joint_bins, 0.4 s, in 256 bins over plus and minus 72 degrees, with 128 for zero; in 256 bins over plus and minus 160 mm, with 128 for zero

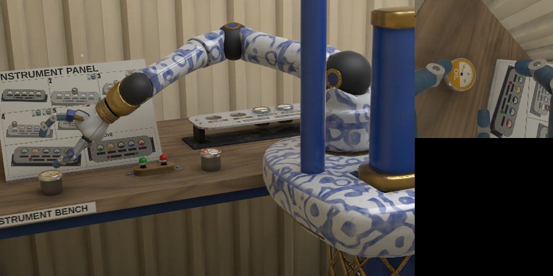R joints -23 79 77 99 43 -55 -38, 320 637 109, 37 73 -58, 90 -13 41, 84, tips 0 -50 147, 43 25 147, -44 25 147. Torso joints 570. Base. Camera -1226 776 554, 91 -31 -28, -33 -94 -4

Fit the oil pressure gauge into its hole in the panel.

126 130 126 126 125 128 130 151 128 128 128 128 128 128 128 128 128 128 128 128 128
